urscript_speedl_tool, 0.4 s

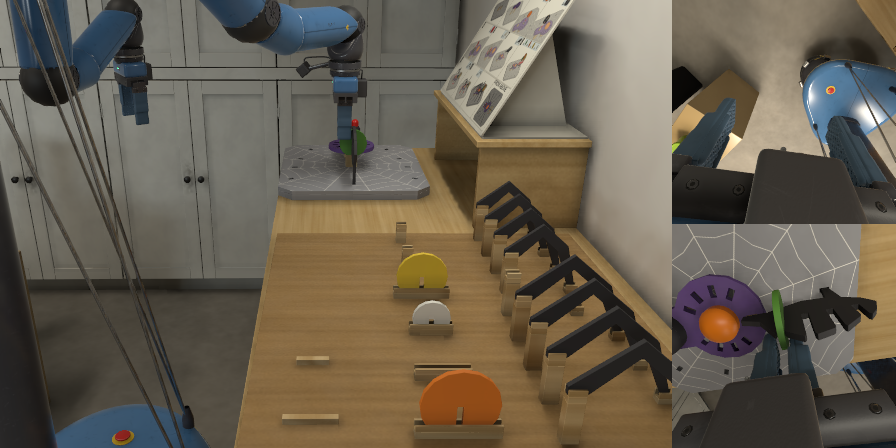R 19 352 1366, 0 100 0, 3 0 -100, 13. L -465 344 1489, 0 100 1, 55 1 -84, 94. Base. Camera 470, 0 38 92, 100 -1 0

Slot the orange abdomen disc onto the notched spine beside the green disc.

speedl(in_tool([-0.001, 0.014, -0.112, 0.00, 0.00, 0.00]), a=5) # right
rq_move(220) # right
speedl(in_tool([0.000, 0.000, 0.000, 0.00, 0.00, 0.00]), a=5) # left
rq_move(0) # left
set_base([0.000, 0.000, 0.000])
